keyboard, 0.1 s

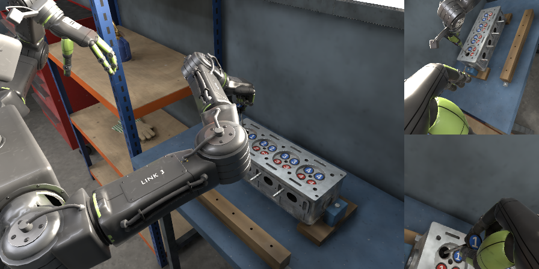R 82 511 799, 15 98 10, 88 -18 45, 0, tips 16 35 124, 16 55 125, 6 44 64, -10 42 58, -22 41 52. L -317 346 764, 0 100 -1, -100 0 3, 96, tips 15 12 123, 21 -106 124, 4 -106 125, -13 -107 122, -28 -104 102. Base. Camera 718, -4 60 80, 100 6 0

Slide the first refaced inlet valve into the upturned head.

R> f2 w1
